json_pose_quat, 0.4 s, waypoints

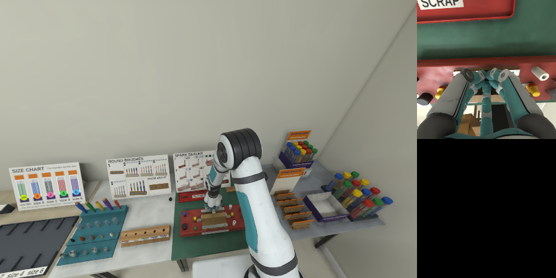R 471 98 87, 0 -1 -100, -83 -56 1, 9, tips 0 -12 147, 11 -4 147, 8 11 147, -7 10 147, -11 -3 147. Base. Camera 27 177 958, 80 -9 -59, -11 -99 0
{"arm": {"position": [0.471, 0.098, 0.087], "rotation": [0.004, 0.883, -0.469, -0.001], "gripper": 0.009, "thumb": [0.000, -0.012, 0.147], "index": [0.011, -0.004, 0.147], "middle": [0.008, 0.011, 0.147], "ring": [-0.007, 0.010, 0.147], "little": [-0.011, -0.003, 0.147]}, "base": [0.000, 0.000, 0.000]}

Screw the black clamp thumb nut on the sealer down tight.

{"arm": {"position": [0.471, 0.098, 0.091], "rotation": [0.004, 0.955, -0.295, 0.003], "gripper": 0.008, "index": [0.012, -0.003, 0.146], "middle": [0.007, 0.010, 0.147], "ring": [-0.006, 0.009, 0.146], "little": [-0.012, -0.004, 0.147]}, "base": [0.000, 0.000, -0.001]}
